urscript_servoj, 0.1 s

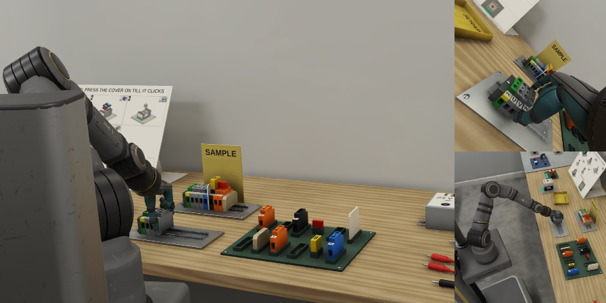R joints -49 45 -41 106 15 -3 28, 582 85 42, 18 -2 -98, 95 -25 18, 36, tips 13 6 105, 13 72 105, 6 37 53. Torso joints 500. Base. Camera -842 -444 555, 94 25 -24, 24 -97 -7
servoj([-0.8633, 0.7798, -0.7234, 1.8573, 0.2604, -0.0438, 0.4813])
rq_move(141)
set_thumb([0.013, 0.006, 0.105])
set_index([0.013, 0.072, 0.105])
set_middle([0.006, 0.037, 0.053])
set_torso([0.500])
set_base([0.000, 0.000, 0.0000])

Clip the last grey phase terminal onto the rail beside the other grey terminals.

servoj([-0.8629, 0.7990, -0.7161, 1.8515, 0.2678, -0.0536, 0.4875])
rq_move(189)
set_thumb([0.017, 0.046, 0.094])
set_index([0.017, 0.034, 0.094])
set_middle([0.006, 0.037, 0.054])
set_base([0.000, 0.000, 0.0001])
